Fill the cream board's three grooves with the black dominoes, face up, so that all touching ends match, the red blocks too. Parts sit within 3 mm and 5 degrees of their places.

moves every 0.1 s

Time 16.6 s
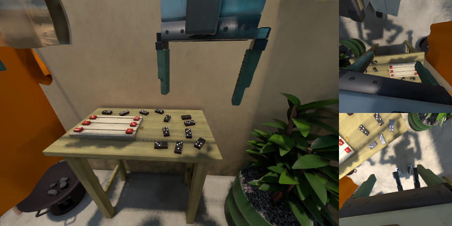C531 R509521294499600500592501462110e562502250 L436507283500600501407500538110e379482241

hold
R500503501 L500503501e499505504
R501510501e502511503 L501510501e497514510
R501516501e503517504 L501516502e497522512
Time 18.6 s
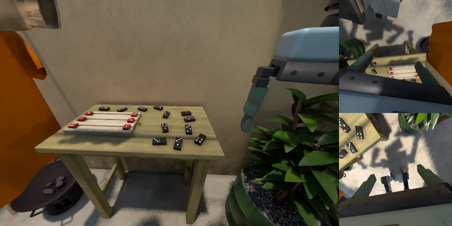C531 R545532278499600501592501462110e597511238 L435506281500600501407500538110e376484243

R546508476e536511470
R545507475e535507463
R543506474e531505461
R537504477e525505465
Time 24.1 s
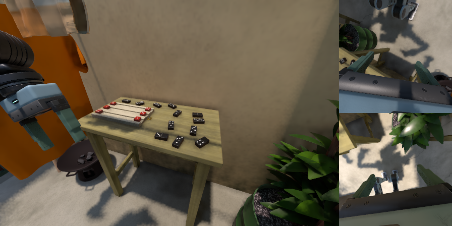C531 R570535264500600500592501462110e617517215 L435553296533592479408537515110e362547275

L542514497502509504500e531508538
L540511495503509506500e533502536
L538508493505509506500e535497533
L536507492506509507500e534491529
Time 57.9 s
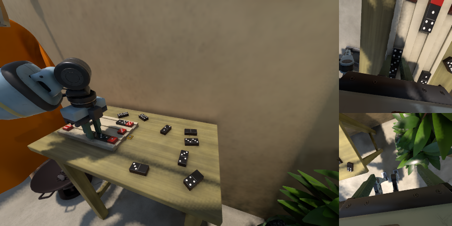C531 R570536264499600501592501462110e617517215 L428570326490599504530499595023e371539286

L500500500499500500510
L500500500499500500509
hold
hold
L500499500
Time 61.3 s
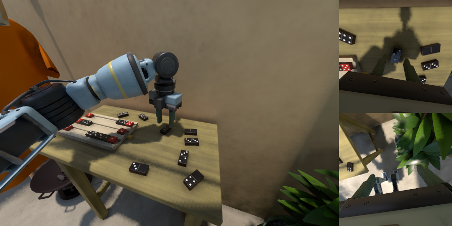C531 R570535264499600501592501462110e617517215 L492566339500600501585500447044e424534310

L501516500
L500516500
L500511500
L500505500
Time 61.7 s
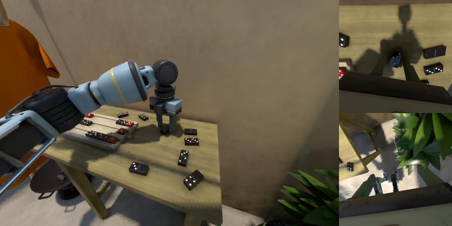C531 R570535264499600501592501462110e617517215 L493572339501600501585499447044e423537310

hold
L500500500
L500500500500500500460
L500501500500500500460
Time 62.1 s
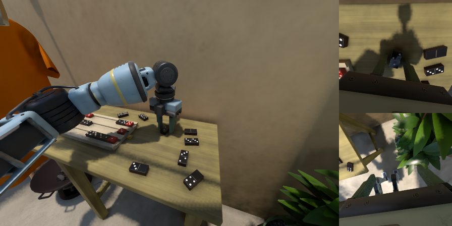C531 R570535264499600501592501462110e617517215 L493573339501600501585499447036e423538311

L500501500500500500464
hold
hold
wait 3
L500491500
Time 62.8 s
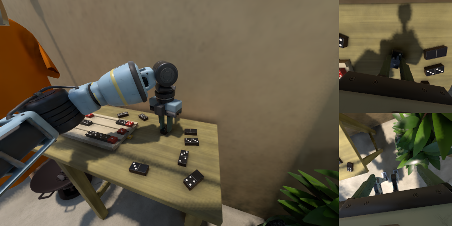C531 R570535264499600501592501462110e617517215 L493573339501600501585499447023e423538311

L499481501500498500500
L493475502500491500500
L485478503500484500500
L472486505500481500500e477493496
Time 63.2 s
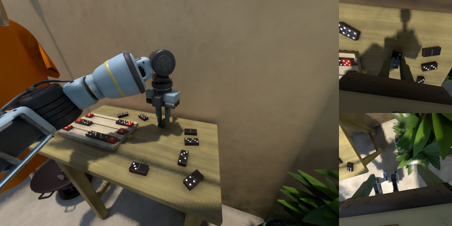C531 R570535264499600501592501462110e617517215 L490565340501600501589499455023e422534310

L462495507500481500500e469496495
L453499509500480500500e462501493
L450500510500481501500e464503492
L449500510499481501500e465502490
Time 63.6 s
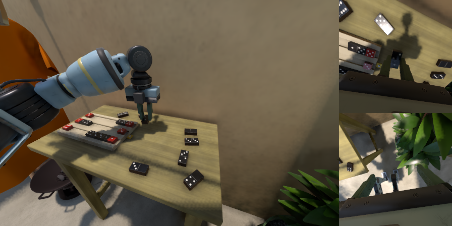C531 R570535264499600500592501462110e617517215 L470563343501600501599499487023e407534307

L449499510500480500500
L448499510500480500500
L448500510500481501500
L454500509500481501500
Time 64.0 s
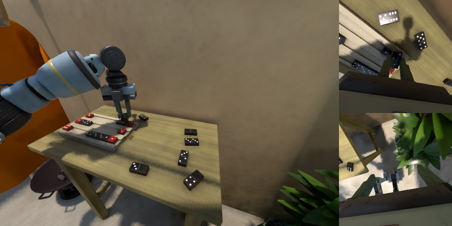C531 R570535264499600501592501462110e617517215 L448563347501600501599499516023e392536301

L460500508500480500500
L470500506500480500500
L481500504500479501500e491497494
L491499502500472501500
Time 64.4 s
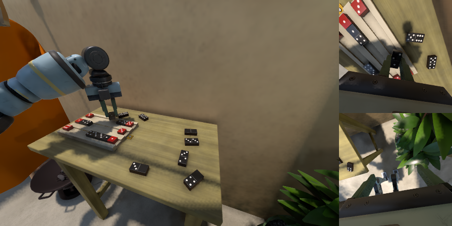C531 R570535264499600501592501462110e617517215 L434563350500600501589499546023e386536297

L498499501501464500500
L500500500501460500500
L500501500500461500500
L500504500500468500500e499498499
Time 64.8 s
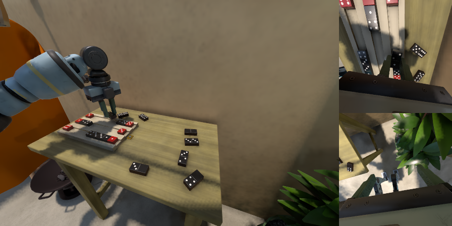C531 R570536264499600501592501462110e617517215 L434563350500600501551499586023e385537297

L501508500500477500500
L501505500500488500500
L500503500
hold
